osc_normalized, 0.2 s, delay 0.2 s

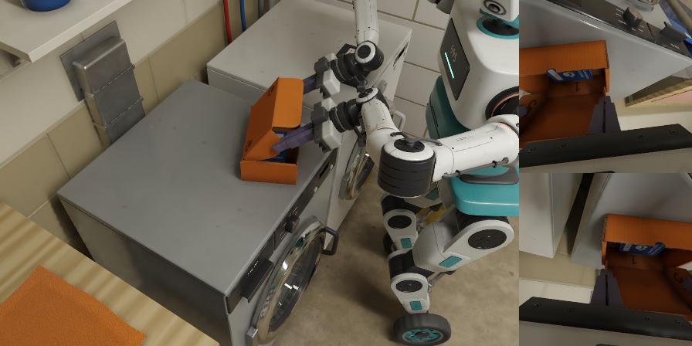R 534 -90 134, 82 -4 -57, 7 100 2, 2. L 542 110 134, 82 -1 -58, -1 100 -3, 2. Base. Camera 513 921 962, 6 -65 -75, -100 -8 -1

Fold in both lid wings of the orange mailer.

[-0.031, 0.001, -0.046, -0.004, -0.136, 0.010, 0.99, -0.038, -0.006, -0.052, -0.018, -0.137, -0.010, 0.99, 0.000, 0.000, 0.000]
